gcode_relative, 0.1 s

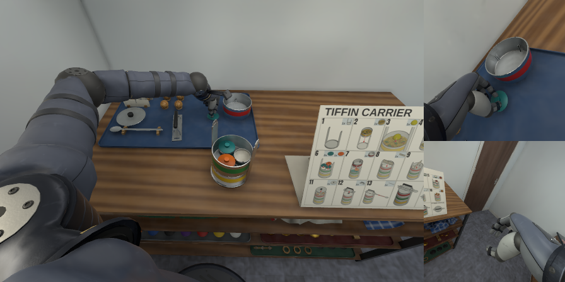R 208 -550 323, 35 -1 -94, 80 -52 30, 26, tips 15 26 124, 24 67 125, 6 67 125, -10 40 66, -21 39 59. L 657 340 28, 0 0 -100, -99 -11 0, 2, tips 15 -33 124, 16 -58 125, 7 -43 71, -10 -40 63, -21 -39 57. Head 30 49. Camera 118 39 543, 57 33 -75, 50 -87 0

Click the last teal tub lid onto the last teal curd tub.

T2 G91 G1 X0.0 Y0.0 Z0.0 A0.0 B0.0 C0.0 S0.0
T2 M100 (index) 0.2 0.9 0.4
T2 M100 (middle) 0.0 0.0 -1.2
T2 M100 (little) 0.2 0.0 -1.2
